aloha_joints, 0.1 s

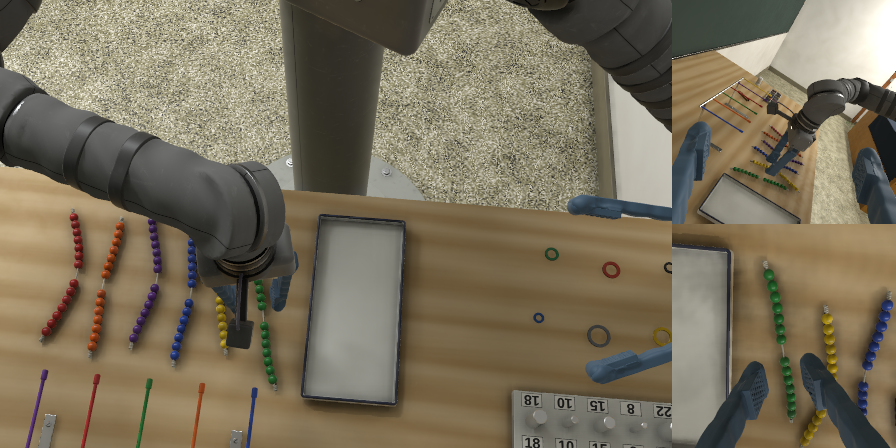R joints 75 2 -90 99 -142 111 21, 395 115 73, 2 2 -100, 63 -78 -1, 30. L joints -21 45 65 118 -85 111 -59, 315 421 359, 50 -84 -21, -76 -54 35, 124. Camera 599 323 957, -35 -18 -92, -49 87 1
[-0.358, 0.787, 1.141, 2.051, -1.478, 1.943, -1.025, 1.00, 1.303, 0.042, -1.564, 1.720, -2.484, 1.931, 0.365, 0.24]

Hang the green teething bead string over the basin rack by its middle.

[-0.358, 0.786, 1.141, 2.051, -1.477, 1.943, -1.026, 1.00, 1.279, 0.023, -1.591, 1.668, -2.481, 1.910, 0.368, 0.24]
